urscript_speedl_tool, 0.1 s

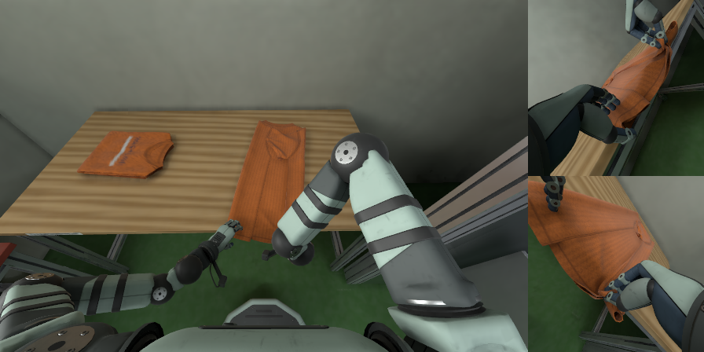R 76 660 251, 1 100 3, -1 -3 100, 0, tips 12 30 104, 18 39 105, 3 41 106, -11 39 102. L -99 670 255, 24 90 37, -46 44 -77, 49, tips 13 -8 105, 18 -70 105, 3 -70 105, -11 -70 102. Base. Head 0 52. Camera 687, 0 79 61, 100 0 0

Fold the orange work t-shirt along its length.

speedl(in_tool([0.000, 0.000, 0.000, 0.00, 0.00, 0.00]), a=5) # right
rq_move(255) # right
set_thumb([0.000, 0.000, 0.000]) # right
set_index([0.000, 0.000, 0.000]) # right
set_middle([0.000, 0.000, 0.000]) # right
set_ring([0.000, 0.000, 0.000]) # right
speedl(in_tool([0.000, 0.016, 0.031, 0.00, 0.00, 0.00]), a=5) # left
rq_move(100) # left
set_thumb([0.000, 0.000, 0.000]) # left
set_index([0.000, 0.000, 0.000]) # left
set_middle([0.000, 0.000, 0.000]) # left
set_ring([0.000, 0.000, 0.000]) # left
set_base([0.000, 0.000, 0.00])
set_head([0.00, 0.00])
